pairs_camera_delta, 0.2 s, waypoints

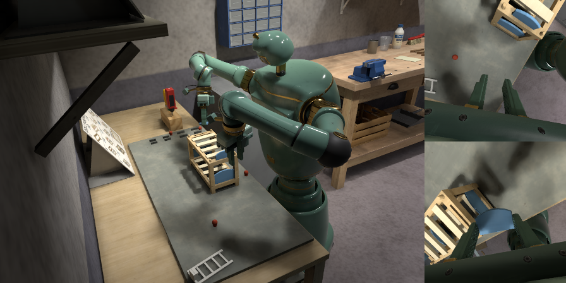R -34 -91 1378, 2 97 23, 6 -23 97, 59. L 76 56 996, 8 76 64, 76 -46 45, 27. Base. Camera 763, -7 -87 -48

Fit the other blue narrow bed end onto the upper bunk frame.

R: position x=-2 y=-43 z=-36 rotation rx=-7.8 ry=-21.6 rz=-3.0 grip=-10 | L: position x=-27 y=-46 z=+37 rotation rx=+9.5 ry=-9.5 rz=-11.0 | base forward=+0 left=+0 turn_left=+0.0
